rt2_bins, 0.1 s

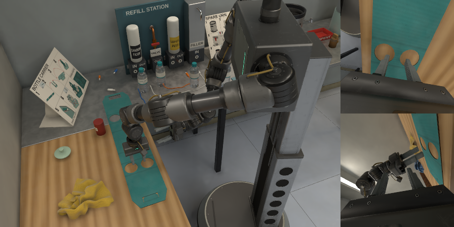R 470 -11 122, 83 56 8, -11 30 -95, 52. L 567 65 41, -1 0 -100, 94 34 -1, 42. Base. Camera 359 988 1144, 4 -75 -66, -100 0 -5

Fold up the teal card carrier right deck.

0 128 128 128 128 128 128 134 128 128 122 128 128 128 157 128 128 128
